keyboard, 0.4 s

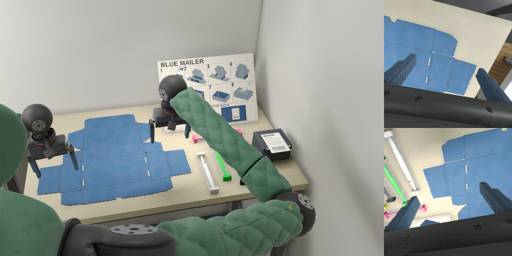R -61 833 1084, -7 99 15, -96 -3 -28, 110. L -425 893 975, 10 99 2, -97 10 -22, 110. Base. Camera 1880, 1 59 81, 100 -2 0

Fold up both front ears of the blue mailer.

R> a2 f42 s16 k7 e2 j1
